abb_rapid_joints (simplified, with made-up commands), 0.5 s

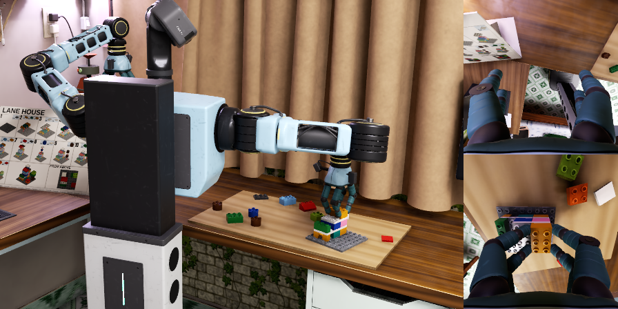R joints 88 92 -100 117 -96 79 -130, 368 -409 836, 0 -1 -100, 91 -43 0, 26, tips 19 -20 130, 19 22 131, -19 21 131, -19 -21 130. L joints 126 62 -100 90 107 -112 120, 451 351 1105, 0 0 -100, 0 -100 0, 112, tips 19 66 131, 19 -66 131, -19 -66 131, -19 66 131. Torso joints 631. Base. Camera -1283 -651 1453, 91 32 -27, 33 -94 1
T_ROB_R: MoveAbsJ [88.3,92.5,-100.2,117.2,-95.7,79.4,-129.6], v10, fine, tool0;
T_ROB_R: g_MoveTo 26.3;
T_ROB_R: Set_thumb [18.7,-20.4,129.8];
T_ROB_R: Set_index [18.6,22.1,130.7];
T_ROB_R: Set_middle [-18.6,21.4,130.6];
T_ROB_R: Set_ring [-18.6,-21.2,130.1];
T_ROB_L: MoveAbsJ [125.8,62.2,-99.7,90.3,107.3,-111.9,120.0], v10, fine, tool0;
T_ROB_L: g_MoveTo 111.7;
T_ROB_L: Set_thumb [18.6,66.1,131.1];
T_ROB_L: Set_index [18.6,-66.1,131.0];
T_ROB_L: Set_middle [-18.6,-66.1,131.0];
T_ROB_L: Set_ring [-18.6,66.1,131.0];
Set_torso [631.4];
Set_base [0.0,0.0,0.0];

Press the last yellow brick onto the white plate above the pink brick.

T_ROB_R: MoveAbsJ [90.2,90.1,-96.9,117.6,-93.6,84.1,-126.1], v40, fine, tool0;
T_ROB_R: g_MoveTo 56.2;
T_ROB_R: Set_thumb [18.7,-36.3,130.4];
T_ROB_R: Set_index [18.6,36.4,130.8];
T_ROB_R: Set_middle [-18.6,36.7,130.6];
T_ROB_R: Set_ring [-18.6,-36.6,130.7];
T_ROB_L: MoveAbsJ [125.9,62.3,-99.6,90.4,107.3,-112.0,120.0], v10, fine, tool0;
Set_base [0.0,-0.1,0.0];
